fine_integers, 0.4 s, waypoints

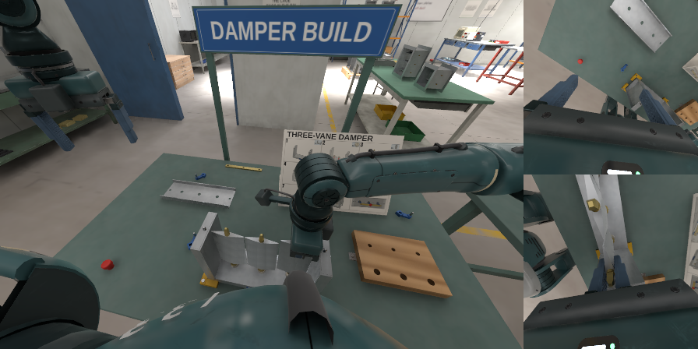R 302 -30 194, 0 0 -100, 100 0 0, 13. L 362 407 384, 0 0 -100, 43 -90 0, 110. Base. Head 11 42. Camera 111 16 574, 73 14 -67, 19 -98 0
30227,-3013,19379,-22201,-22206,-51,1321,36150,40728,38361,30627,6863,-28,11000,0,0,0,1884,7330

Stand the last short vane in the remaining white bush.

30144,-3045,17484,-22239,-22167,-38,21,36146,40731,38362,30627,6863,-27,11000,2,15,3,1883,7324
